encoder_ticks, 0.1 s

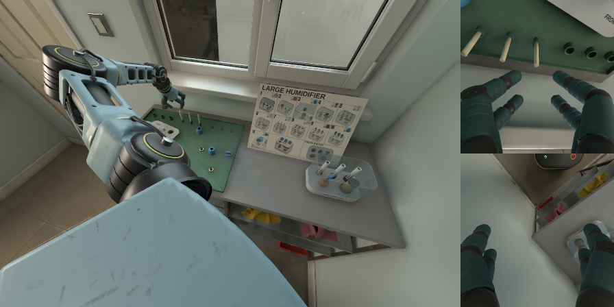R joints -40 134 58 106 -57 88 140, 431 -197 335, 0 0 -100, 0 100 0, 112, tips 19 -66 131, 19 66 131, -19 66 131, -19 -66 131. L joints 46 110 -80 72 -71 38 102, 281 790 133, 29 35 -89, -77 64 1, 38, tips 19 27 131, 19 -27 131, -19 -27 131, -19 27 131. Torso joints 751. Base. Head 54 52. Camera 96 63 604, 36 50 -79, 81 -59 0
1590,3572,2710,3255,1399,3054,3642,112,19,-66,131,19,66,131,-19,66,131,-19,-66,131,2568,3297,1136,2867,1240,2482,3207,38,19,27,131,19,-27,131,-19,-27,131,-19,27,131,751,0,0,2048,2662,2639

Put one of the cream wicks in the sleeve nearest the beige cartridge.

1589,3573,2710,3254,1399,3054,3642,112,19,-66,131,19,66,131,-19,66,131,-19,-66,131,2571,3271,1131,2833,1251,2481,3198,31,19,22,131,19,-22,131,-19,-22,131,-19,22,131,751,0,0,2048,2662,2639
